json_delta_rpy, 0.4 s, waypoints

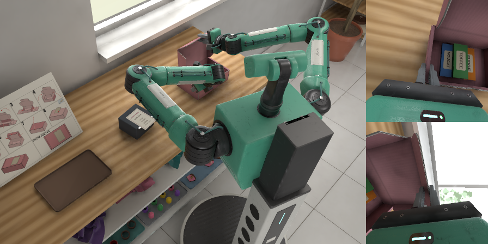R 700 -88 241, 90 29 -33, 30 12 95, 14. L 559 3 57, 55 18 -82, 32 -95 0, 9. Base. Camera -606 701 1293, 59 -33 -74, -43 -90 5

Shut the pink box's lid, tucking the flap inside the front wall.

{"right": {"position": {"x": -2.4, "y": 1.0, "z": -5.7}, "rotation": {"roll": 2.4, "pitch": -7.2, "yaw": -0.2}, "grip": 0.10}, "left": {"position": {"x": 0.4, "y": -0.3, "z": 0.3}, "rotation": {"roll": 0.0, "pitch": -0.1, "yaw": -0.2}, "grip": 0.00}, "base": {"forward": 0.0, "left": 0.1, "turn_left": 0.0}}
